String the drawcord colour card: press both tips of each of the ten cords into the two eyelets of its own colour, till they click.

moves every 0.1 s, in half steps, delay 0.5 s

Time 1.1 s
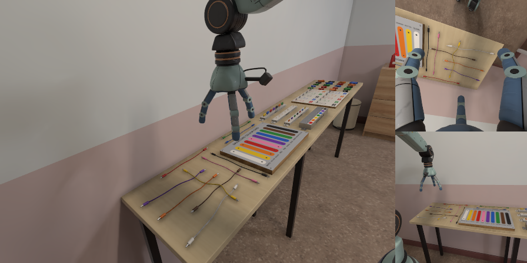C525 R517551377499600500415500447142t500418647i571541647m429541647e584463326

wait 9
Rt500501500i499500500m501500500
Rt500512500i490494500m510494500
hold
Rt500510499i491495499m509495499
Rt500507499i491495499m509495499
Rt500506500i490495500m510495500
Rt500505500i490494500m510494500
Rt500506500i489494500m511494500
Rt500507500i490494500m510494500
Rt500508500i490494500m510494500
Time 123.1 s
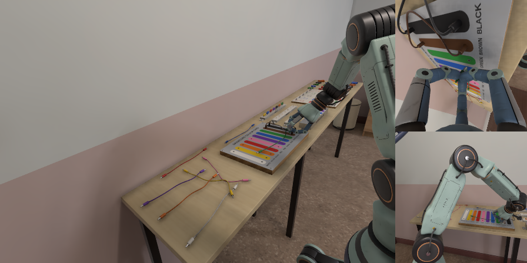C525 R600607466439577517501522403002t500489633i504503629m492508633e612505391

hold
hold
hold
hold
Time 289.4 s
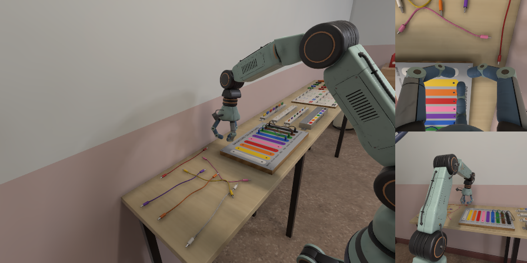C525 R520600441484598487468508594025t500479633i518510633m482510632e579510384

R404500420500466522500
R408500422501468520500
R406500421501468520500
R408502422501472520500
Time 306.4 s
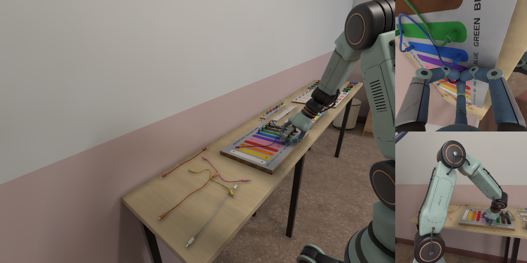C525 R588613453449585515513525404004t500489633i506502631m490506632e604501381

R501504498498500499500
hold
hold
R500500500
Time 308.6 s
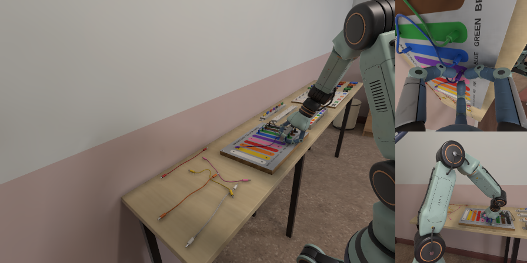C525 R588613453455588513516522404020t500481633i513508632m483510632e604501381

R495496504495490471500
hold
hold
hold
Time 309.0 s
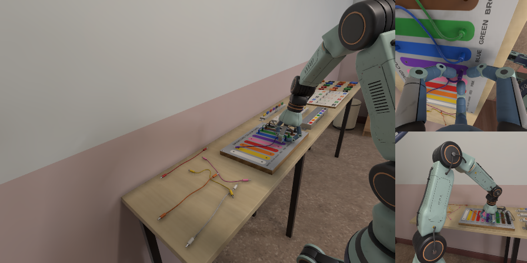C525 R587612453482598504532509406022t500481633i517510633m484509632e600500379

hold
R499500497t500505500i495498500m504498500
R501500496
R499500497t500505500i495497500m504498500
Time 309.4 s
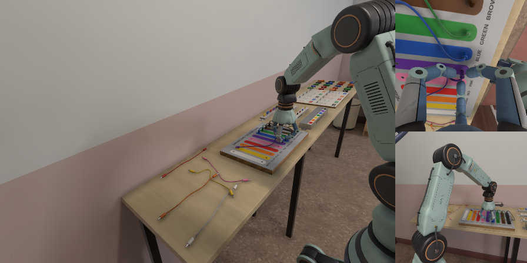C525 R587611454500600500538500407021t500481633i516509633m484509632e597502381

Rt500505500i495497500m504498500
Rt500504500i495497500m504498500
Rt500505500i495497500m504498500
R502504501t500500499i500500499m504497500
R502508501t500504497i494496496m505497497
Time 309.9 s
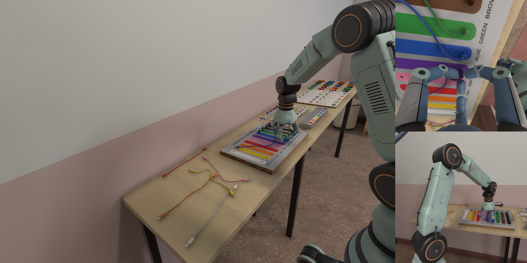C525 R587612453499600500538501407012t500486633i512507633m487507633e597502380

R500510500t500512492i485491487m514492488
R500510500t500518487i477487478m521488479
R500512500t500519485i475486475m523487476
R501514498
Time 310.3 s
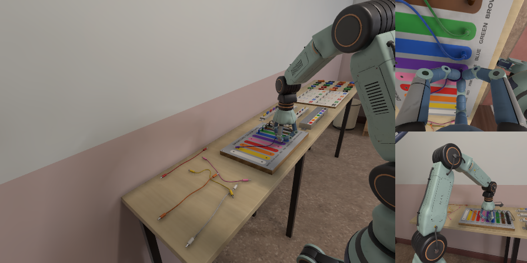C525 R587611453499600500538501407005t500490633i509505634m490506633e597502380

R501516498
R500518500
R500516500
R500516500
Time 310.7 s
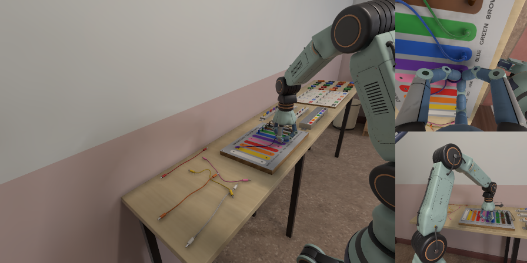C525 R587612453499600501538501407003t500491632i508505632m491505632e597502381

hold
hold
R500510500t500516487i478486478m521487479
R500502500t500506494i489493489m510494490
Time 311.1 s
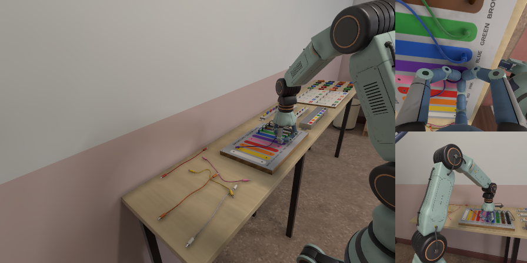C525 R587614453499600501538501407003t500491632i508506632m491505632e597502381

R500500500t500493500i504501498m496502498
R500498500t500489501i510505500m491505500
R500492500t500488502i511506501m489506501
R500486500t500493501m492504502
R500478500t500498500i503502501m497502501
R496468499500496500500m500500501
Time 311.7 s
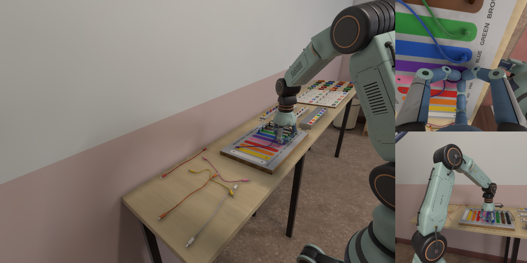C525 R587614453499600500538501407003t500491632i508505632m491505632e597502381

R486456500501476503500t500501500
R475450498500454507500
R465462498502432511500
R458478499504416515500
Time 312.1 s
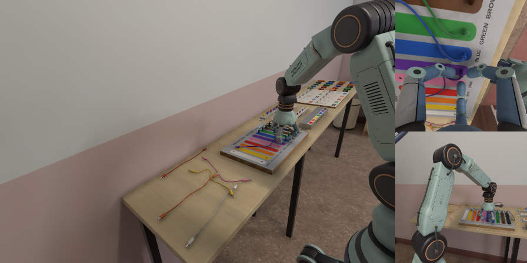C525 R587612453499600500538501407026t500479633i518510632m482510632e597502381

R456490497506410516500
R459496497509410515500
R461498498512410515500
R462500499513412516500
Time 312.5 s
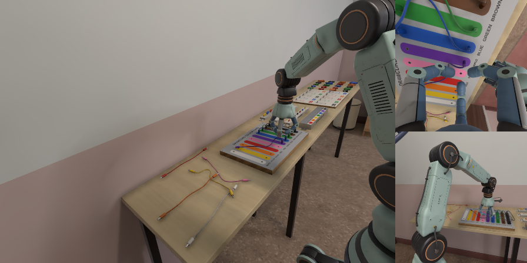C525 R584603453497600500553502415026t500479633i519511633m482510633e597500376

R465500498517414518500
R465500498519414518500
R466500497522414517500
R465502498525414517500
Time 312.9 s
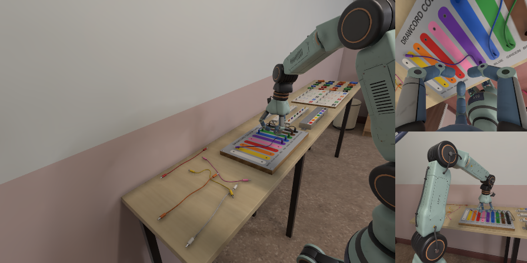C525 R574600452486599500593513466026t500479633i519511633m482510633e597500375

R463502497527414518500
R463500497529414517500
R463500497532416517500
R461502498534416518500
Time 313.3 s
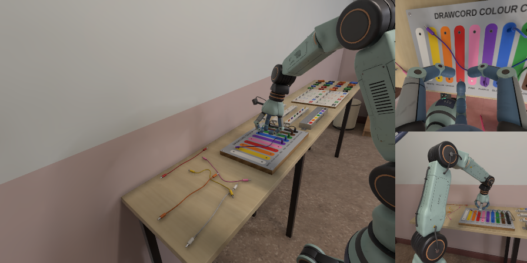C525 R566600452475597499592524532026t500479633i519511633m482510633e597500376

R461502498537418517500
R458504499538418518500
R456510497539422516500
R456516497539430516500
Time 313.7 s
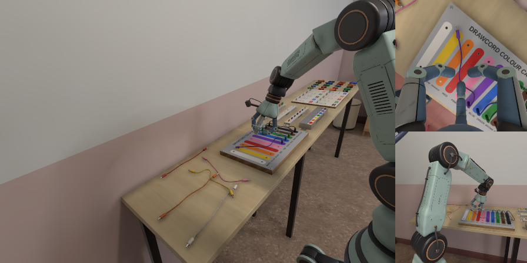C525 R558600451464593499550520584026t500479633i519511633m482510633e596500377

R469520496528450512500
R485522497516472505500
R496514499508488503500
hold
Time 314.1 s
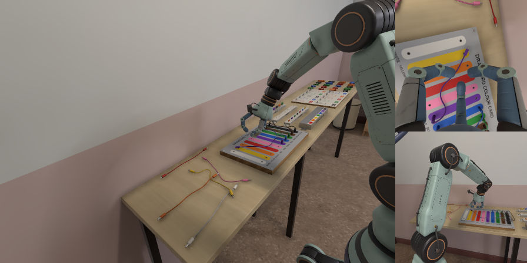C525 R549600451454589498489496599026t500479633i519511633m482510633e595501379

R500500500
hold
R497502501i499499500
R487512501t500505497i493496495m508496495
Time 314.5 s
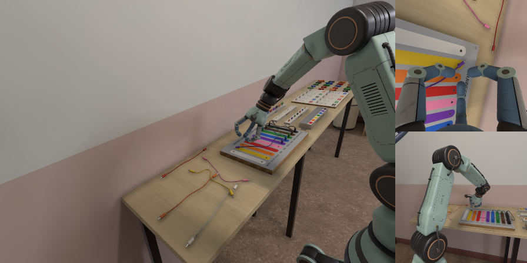C525 R542604451447585498454474585026t500479633i519511633m482510633e593503382

R476524503497500501500t500503500i497498500m503498500
R471534505t500507496i490494494m510494494
R471540505t500498501i501501501m499501501
R482534502t500499502i502501502m497501502
R493526500
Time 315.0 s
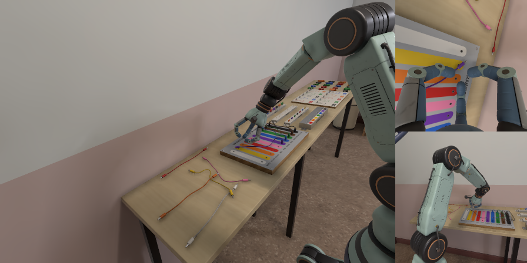C525 R541605451447585498453473584025t500480633i518510633m482510633e593504382

R500512500
hold
R500504500m499501501
Rt500499500
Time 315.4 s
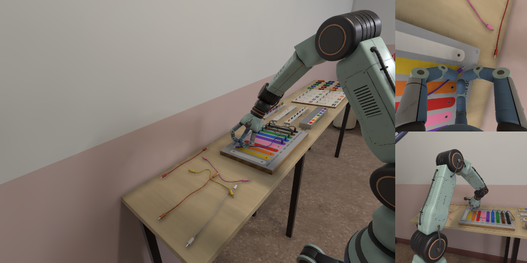C525 R535612451447585497453474584011t500485630i511506629m489506629e590507387

Rt500505500i496498500m503498501
hold
Ri496498500m504497500
R498502499t500504500i496498500m504497500
Rt500504500i496498500m504497500
